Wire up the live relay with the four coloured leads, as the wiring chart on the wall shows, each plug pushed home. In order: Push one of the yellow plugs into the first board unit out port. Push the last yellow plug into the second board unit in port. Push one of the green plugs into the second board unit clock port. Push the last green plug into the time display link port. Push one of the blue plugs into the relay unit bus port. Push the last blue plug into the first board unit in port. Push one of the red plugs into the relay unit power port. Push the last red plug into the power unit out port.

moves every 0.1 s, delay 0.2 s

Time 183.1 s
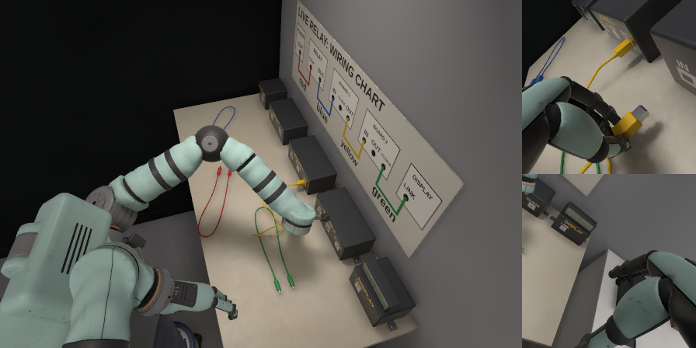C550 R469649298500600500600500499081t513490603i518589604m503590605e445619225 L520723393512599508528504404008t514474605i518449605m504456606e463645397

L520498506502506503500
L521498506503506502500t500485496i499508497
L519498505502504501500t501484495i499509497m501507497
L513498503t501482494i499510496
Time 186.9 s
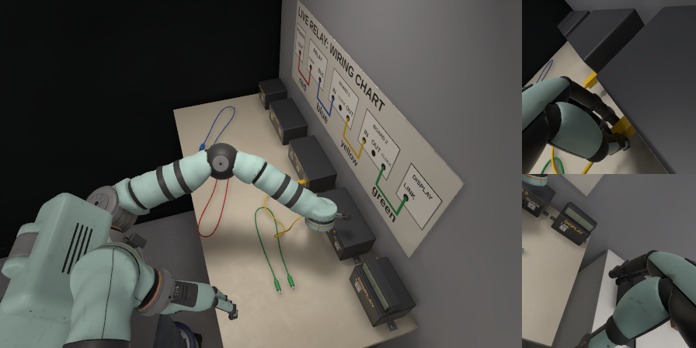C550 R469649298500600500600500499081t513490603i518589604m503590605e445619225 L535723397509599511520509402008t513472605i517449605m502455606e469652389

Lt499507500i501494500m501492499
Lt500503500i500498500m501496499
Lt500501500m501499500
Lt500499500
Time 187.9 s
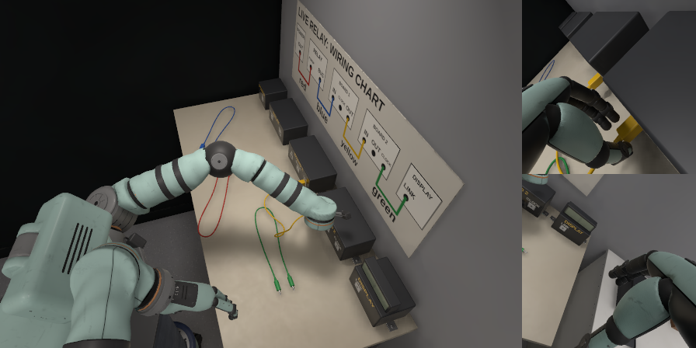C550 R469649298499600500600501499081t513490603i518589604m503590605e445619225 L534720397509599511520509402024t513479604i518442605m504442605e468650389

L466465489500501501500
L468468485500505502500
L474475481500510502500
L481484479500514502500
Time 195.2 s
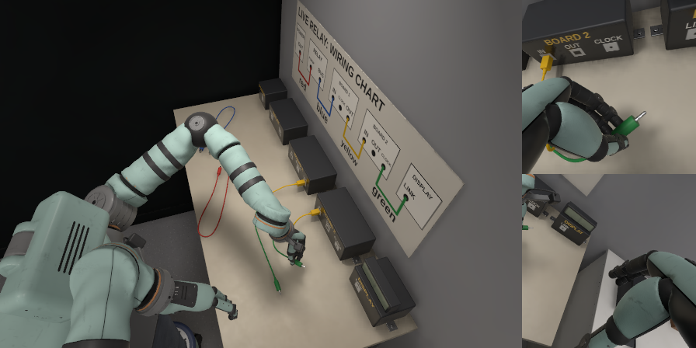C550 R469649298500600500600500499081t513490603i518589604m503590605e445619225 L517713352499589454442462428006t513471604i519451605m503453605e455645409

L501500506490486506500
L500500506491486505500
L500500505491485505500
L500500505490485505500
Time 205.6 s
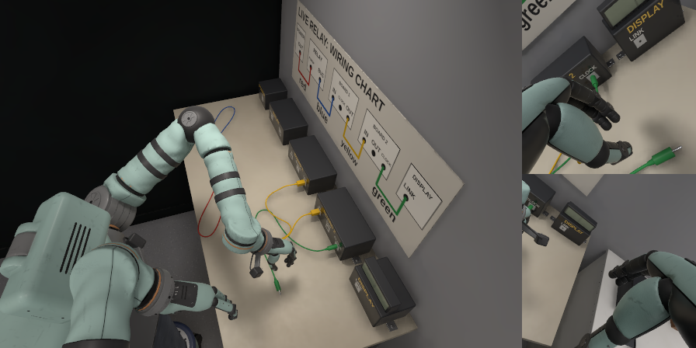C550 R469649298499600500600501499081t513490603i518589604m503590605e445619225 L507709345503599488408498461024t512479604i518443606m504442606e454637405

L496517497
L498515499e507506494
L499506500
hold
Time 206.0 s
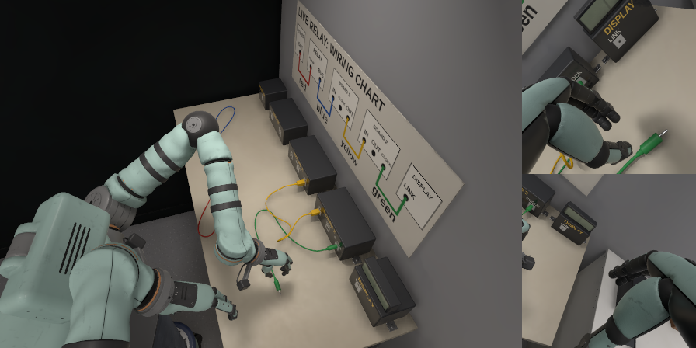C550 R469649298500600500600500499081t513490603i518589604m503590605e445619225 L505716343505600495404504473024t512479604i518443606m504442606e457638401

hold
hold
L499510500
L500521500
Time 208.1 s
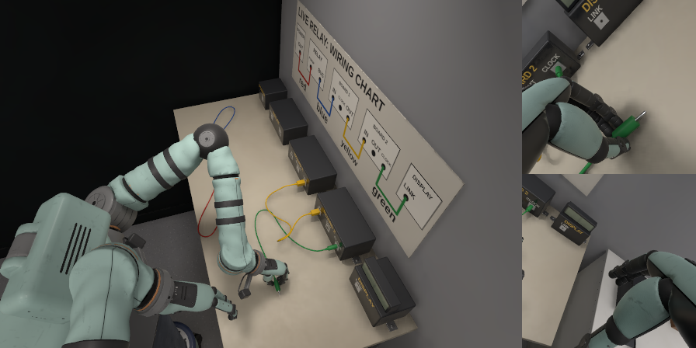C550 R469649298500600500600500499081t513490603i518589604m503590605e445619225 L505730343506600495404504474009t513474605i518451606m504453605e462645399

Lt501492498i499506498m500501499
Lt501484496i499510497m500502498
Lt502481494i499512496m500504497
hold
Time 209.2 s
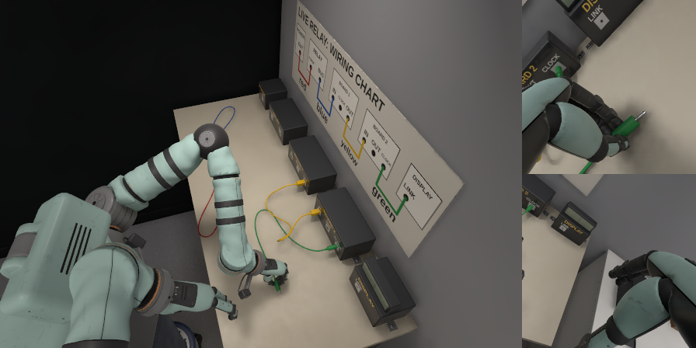C550 R469649298500600500600500499081t513490603i518589604m503590605e445619225 L505730343506600495404504473006t513472604i518453606m503454605e462645399

L498458499499497501500
L499455499497494502500
L499458499495490503500
L500465499494486503500
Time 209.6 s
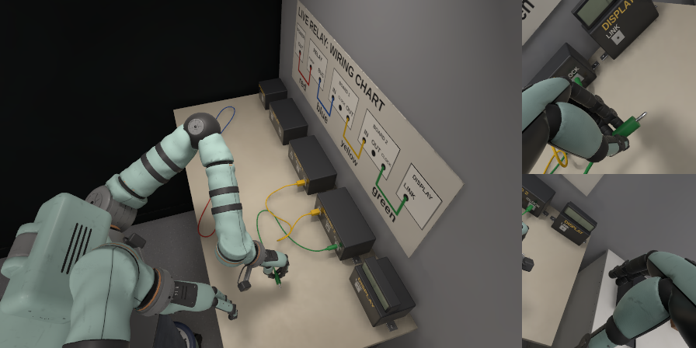C550 R469649298500600500600500499081t513490603i518589604m503590605e445619225 L505715343505600494405503470006t512472604i518453606m503454605e457638401

L500473498493485504500
L499480498493484505500
L499484498493483504500
L499488498492484504500
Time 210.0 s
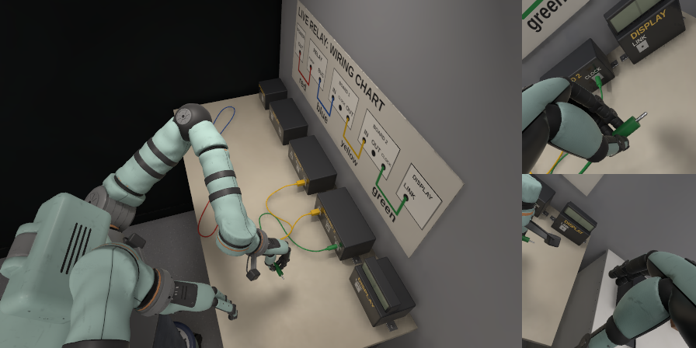C550 R469649298499600500600501499081t513490603i518589604m503590605e445619225 L505701342502599484413494451006t512472604i518453606m503454605e453632402

L499490498492484504500
L499492499492484505500
L499494498492484505500
L498495498493484504500
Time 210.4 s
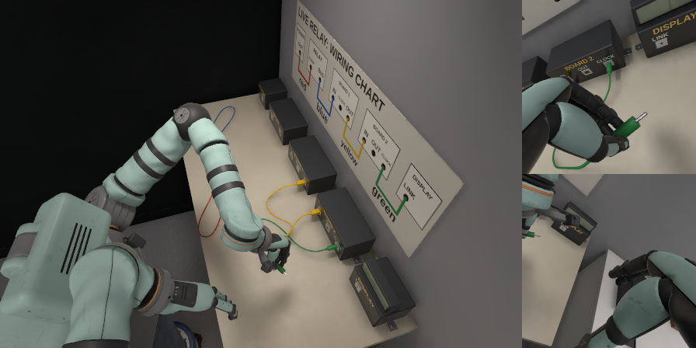C550 R469649298500600500600500499081t513490603i518589604m503590605e445619225 L505696341501596473429481432006t512472604i518453606m503454605e453631401

L498494498493483504500
L498494498492483504500
L498495498492484504500
L499495498492484504500
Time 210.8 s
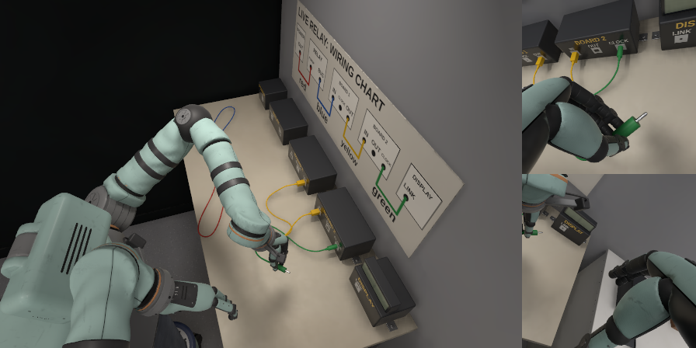C550 R469649298500600500600500499081t513490603i518589604m503590605e445619225 L505694340503592462450468420006t512472604i518453606m503454605e453632401

L499495498492484505500
L498494498492484505500
L498494498492484504500
L498495498492484504500
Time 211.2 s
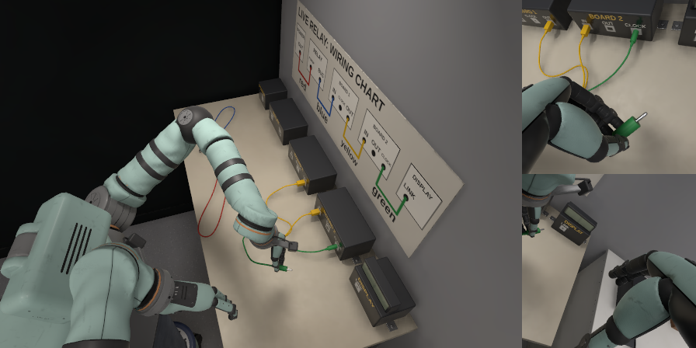C550 R469649298500600500600500499081t513490603i518589604m503590605e445619225 L504693339507587451474455415006t512472604i518453606m503454605e454634401

L498495498492484504500e502502499
L498495498492484504500
L498494498492483504500
L498495498493484505500
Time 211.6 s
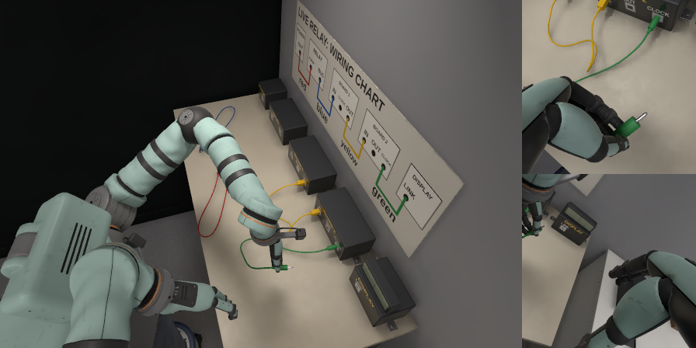C550 R469649298500600500600500499081t513490603i518589604m503590605e445619225 L504691338515581444498443418006t512472604i518453606m503454605e454635402

L498496498493486504500
L498496498495490503500
hold
hold
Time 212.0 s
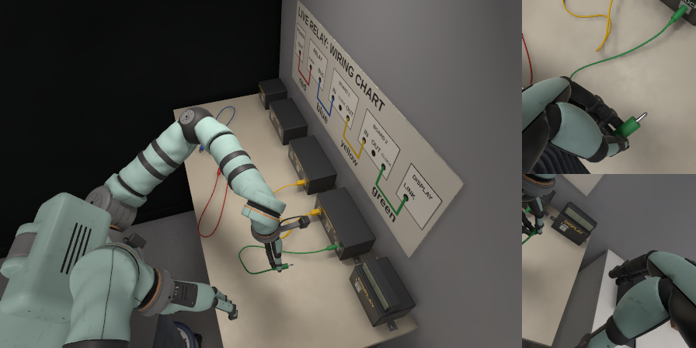C550 R469649298499600500600501499081t513490603i518589604m503590605e445619225 L504689337523576440520435426006t512472604i518453606m503454605e454636404

hold
B504498500
B515492499
L501500499500500500500 B528485499
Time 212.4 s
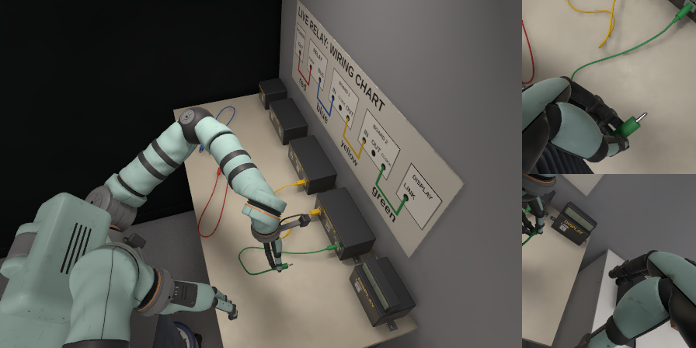C550 R469649298500600500600500499081t513490603i518589604m503590605e445619225 L504689337524576439522435427006t512472604i518453606m503454605e454637404

B535480499
B534480499
B526486499
B512494499
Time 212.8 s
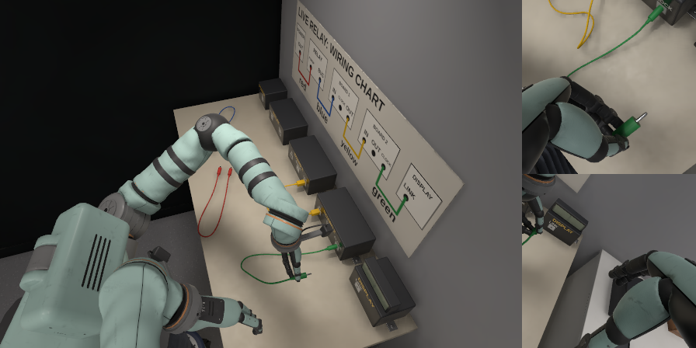C550 R482650290499600500600501498081t513490603i518589604m503590605e456620218 L517690329523576439522435427006t512472604i518453606m503454605e465637397

hold
hold
hold
hold
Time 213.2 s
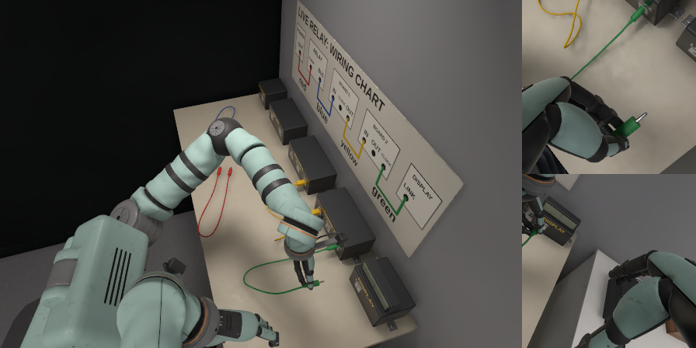C550 R485648288500600500600500498081t513490603i518589604m503590605e461619215 L520688327524576439521435427006t512472604i518453606m503454605e471636394

hold
hold
hold
hold
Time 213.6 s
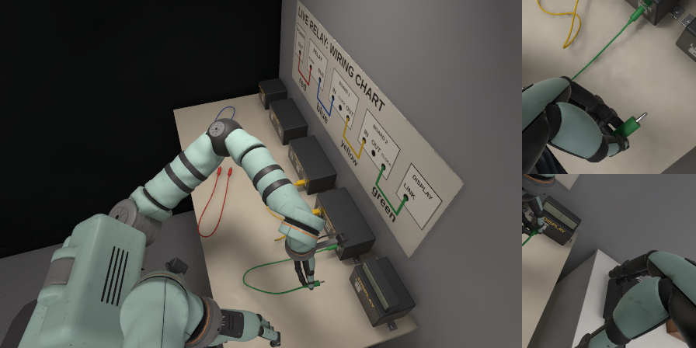C550 R487649287499600500600501498081t513490603i518589604m503590605e462619215 L522689326523576439522435427006t512472604i518453606m503454605e472637394

hold
hold
hold
hold
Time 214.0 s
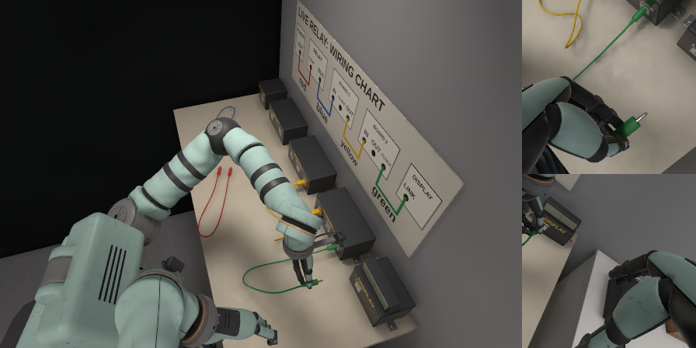C550 R486649288500600500600500498081t513490603i518589604m503590605e462619215 L521689327523576439521435427006t512472604i518453606m503454605e472637394

hold
L500509501
L504523502500499500500
L508534503500498500500
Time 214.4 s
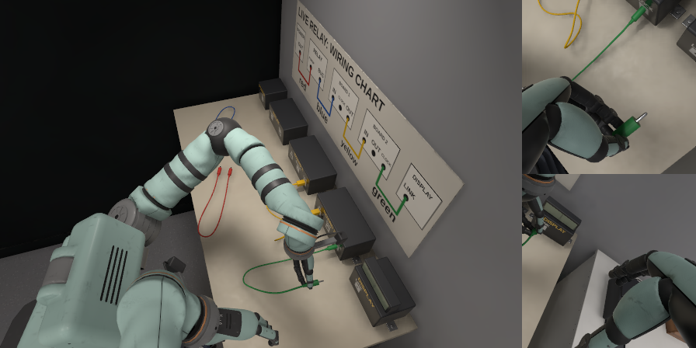C550 R486649288500600500600500498081t513490603i518589604m503590605e462619215 L521689326523576439521435427006t512472604i518453606m503454605e472637394

L510542503500497501500
L510545503
L511544504500498500500
L512539505
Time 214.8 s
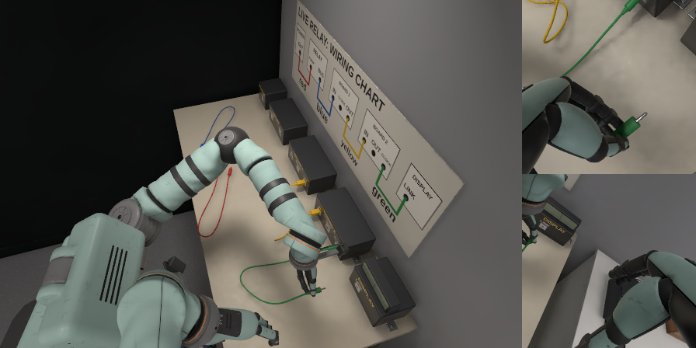C550 R486649288499600500600501498081t513490603i518589604m503590605e462619215 L526706328524576440525435428006t512472604i518453606m503454605e476644394

L514532506500499499500
L515519505
L514505505
L508499503
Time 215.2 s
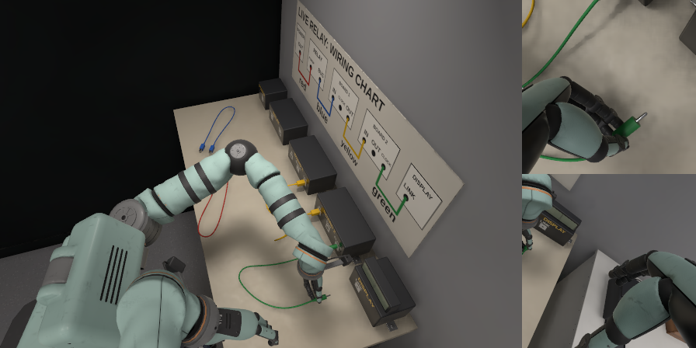C550 R486649288500600500600500498081t513490603i518589604m503590605e462619215 L532723330525576440526435428006t512472604i518453606m503454605e480653393

hold
hold
hold
L508498502
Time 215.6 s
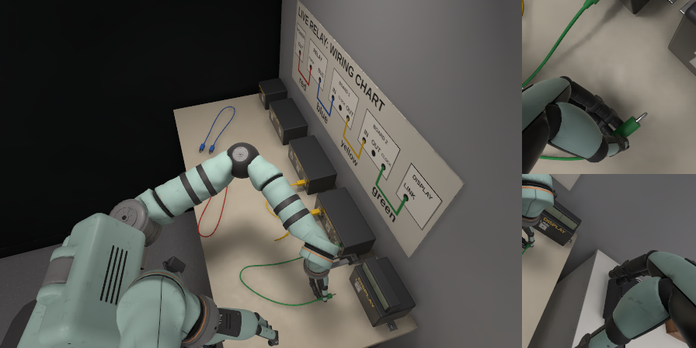C550 R486649288500600500600500498081t513490603i518589604m503590605e462619215 L535724331525576440526435428006t512472604i518453606m503454605e481655392

L516498505500499500500
L520498506
L520498506
L519498506
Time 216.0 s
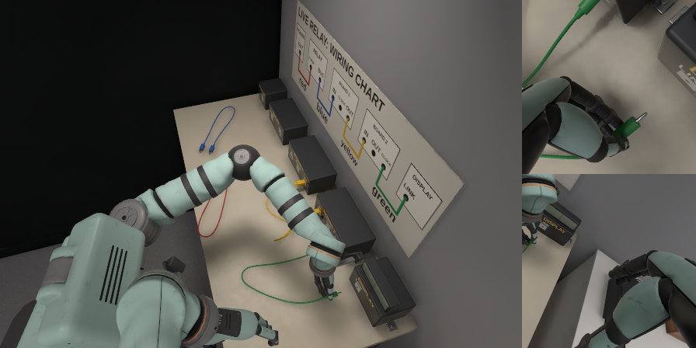C550 R486649288500600500600500498081t513490603i518589604m503590605e462619215 L540724332526576440527435429006t512472604i518453606m503454605e482656390

L516498505
L511498503
L508499502
L506499502
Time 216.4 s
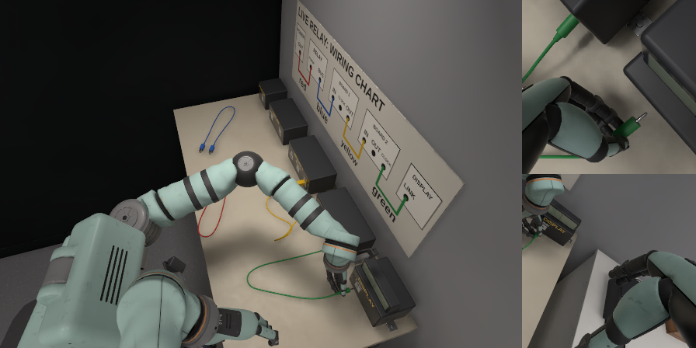C550 R486649288500600500600500498081t513490603i518589604m503590605e462619215 L548723335525576440527435429006t512472604i518453606m503454605e485657387

L504498502
L502498501
L500498500
hold
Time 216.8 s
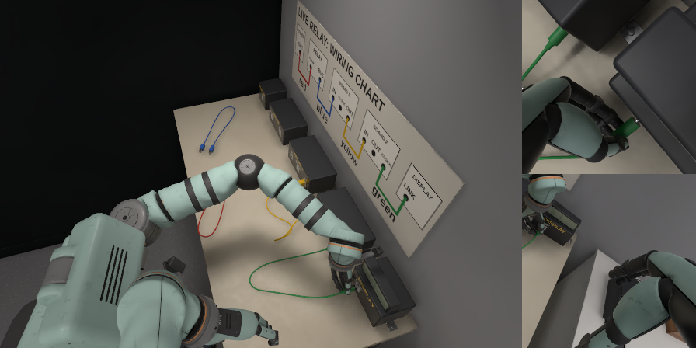C550 R486649288500600500600500498081t513490603i518589604m503590605e462619215 L551724336526576440527435429006t512472604i518453606m503454605e486658385

hold
L502498501
L504498501
L505499501
L505499502
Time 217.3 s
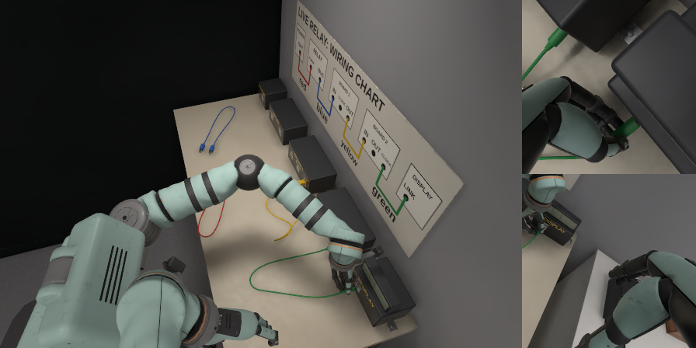C550 R486649288500600500600500498081t513490603i518589604m503590605e462619215 L552723336526576440526435429006t512472604i518453606m503454605e486659385

L506498502
L507498502
L508499503
L507499502
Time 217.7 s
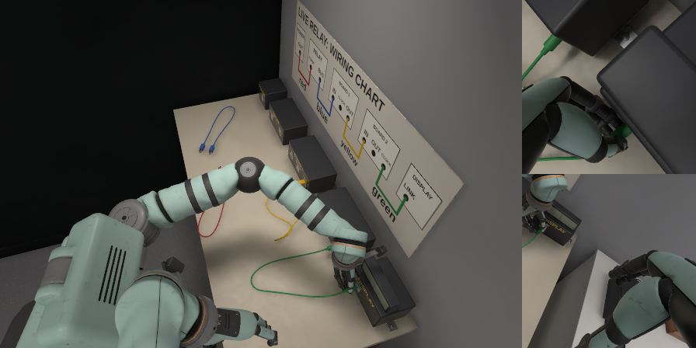C550 R485649288500600500600500498081t513490603i518589604m503590605e462619215 L553723336525576440526435428006t511472604i518452606m503454605e486659383

hold
L505499502
hold
hold
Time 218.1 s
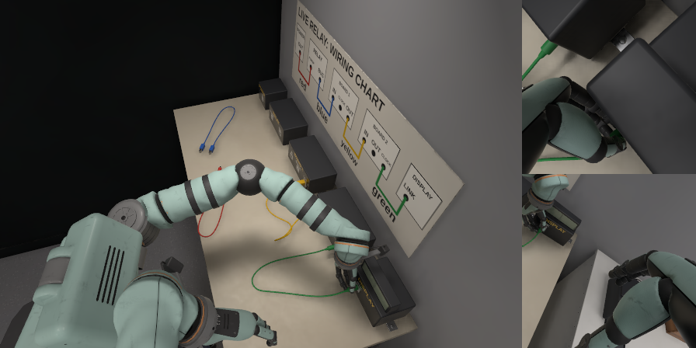C550 R485649288500600500600500498081t513490603i518589604m503590605e462619215 L554723337525576440527435429006t510471604i518452606m502453606e487660382

L503499501
L500499500
L498499500
L497499499
hold
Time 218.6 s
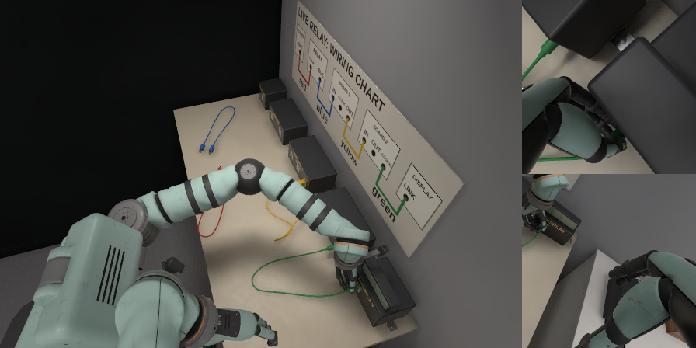C550 R486649288500600500600500498081t513490603i518589604m503590605e462619215 L554723337525576441527435429006t510472604i518452606m503453606e487660382

hold
Lt502487496i499510496m501504498
Lt501496499i500503499m500501499
Lt500501500i500499500m500499500
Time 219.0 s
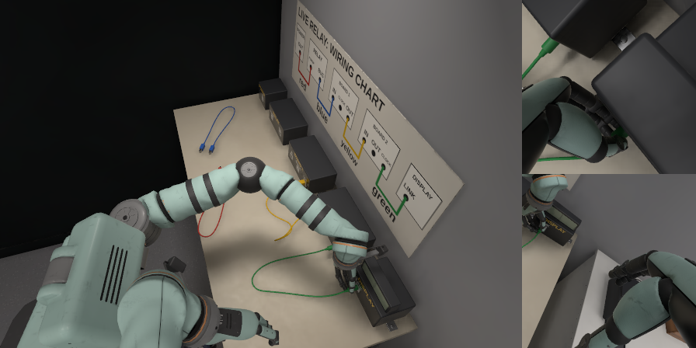C550 R486649288500600500600500498081t513490603i518589604m503590605e462619215 L554724336526576441526435429006t511472604i518453606m503454605e486659383

Lt500501500i500499500
Lt500502500i500498500m500498500
Lt500502500i500498500m500497500
Lt500505500i500493500m500492500
Lt501507500i500492500m500490500
Lt502504500i500494499m500493500
L498498500
